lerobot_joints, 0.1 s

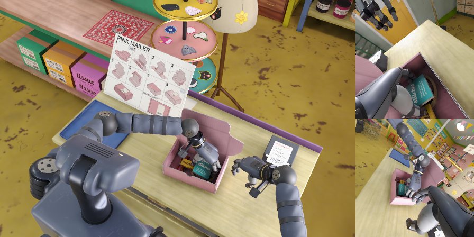R joints 62 61 -58 101 107 -62 -41, 520 -212 1025, 6 16 -98, 32 93 17, 46, tips 15 17 124, 24 77 125, 6 78 125, -10 40 66, -22 39 59. L joints 72 16 -84 74 85 -58 -24, 556 -40 891, -3 12 -99, -19 97 12, 70, tips 15 -2 125, 24 -89 126, 6 -85 126, -10 -40 64, -21 -39 58. Torso joints 723. Base. Camera -199 -405 2190, 54 35 -76, 56 -83 1
{"right_j1.pos": 62.0, "right_j2.pos": 61.3, "right_j3.pos": -57.6, "right_j4.pos": 101.2, "right_j5.pos": 107.5, "right_j6.pos": -61.9, "right_j7.pos": -41.0, "right_grip.pos": 48, "right_thumb_x.pos": 15.0, "right_thumb_y.pos": 16.7, "right_thumb_z.pos": 124.0, "right_index_x.pos": 24.0, "right_index_y.pos": 77.2, "right_index_z.pos": 125.4, "right_middle_x.pos": 5.9, "right_middle_y.pos": 77.8, "right_middle_z.pos": 125.3, "right_ring_x.pos": -9.9, "right_ring_y.pos": 40.4, "right_ring_z.pos": 66.5, "right_little_x.pos": -21.7, "right_little_y.pos": 39.5, "right_little_z.pos": 59.3, "left_j1.pos": 71.7, "left_j2.pos": 15.6, "left_j3.pos": -84.0, "left_j4.pos": 74.5, "left_j5.pos": 84.7, "left_j6.pos": -58.3, "left_j7.pos": -24.0, "left_grip.pos": 73, "left_thumb_x.pos": 14.7, "left_thumb_y.pos": -2.0, "left_thumb_z.pos": 124.6, "left_index_x.pos": 24.0, "left_index_y.pos": -88.6, "left_index_z.pos": 125.8, "left_middle_x.pos": 6.0, "left_middle_y.pos": -85.1, "left_middle_z.pos": 125.9, "left_ring_x.pos": -9.7, "left_ring_y.pos": -39.9, "left_ring_z.pos": 64.0, "left_little_x.pos": -20.9, "left_little_y.pos": -38.9, "left_little_z.pos": 57.8, "t1.pos": 723.4, "forward.pos": 0.0, "left.pos": 0.0, "turn_left.pos": 0.0}

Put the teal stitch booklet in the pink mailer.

{"right_j1.pos": 62.0, "right_j2.pos": 61.3, "right_j3.pos": -57.6, "right_j4.pos": 101.3, "right_j5.pos": 107.5, "right_j6.pos": -61.9, "right_j7.pos": -41.0, "right_grip.pos": 48, "right_thumb_x.pos": 15.1, "right_thumb_y.pos": 16.6, "right_thumb_z.pos": 124.0, "right_index_x.pos": 23.2, "right_index_y.pos": 76.9, "right_index_z.pos": 125.4, "right_middle_x.pos": 5.9, "right_middle_y.pos": 77.8, "right_middle_z.pos": 125.3, "right_ring_x.pos": -9.9, "right_ring_y.pos": 40.5, "right_ring_z.pos": 66.3, "right_little_x.pos": -21.5, "right_little_y.pos": 39.5, "right_little_z.pos": 59.3, "left_j1.pos": 72.3, "left_j2.pos": 16.0, "left_j3.pos": -83.6, "left_j4.pos": 75.2, "left_j5.pos": 85.0, "left_j6.pos": -59.0, "left_j7.pos": -23.6, "left_grip.pos": 86, "left_thumb_x.pos": 14.7, "left_thumb_y.pos": 5.0, "left_thumb_z.pos": 124.6, "left_index_x.pos": 24.0, "left_index_y.pos": -95.7, "left_index_z.pos": 125.8, "left_middle_x.pos": 6.0, "left_middle_y.pos": -96.1, "left_middle_z.pos": 125.9, "left_ring_x.pos": -9.8, "left_ring_y.pos": -40.0, "left_ring_z.pos": 63.9, "left_little_x.pos": -20.6, "left_little_y.pos": -38.9, "left_little_z.pos": 57.6, "t1.pos": 723.5, "forward.pos": -0.1, "left.pos": 0.0, "turn_left.pos": 0.0}
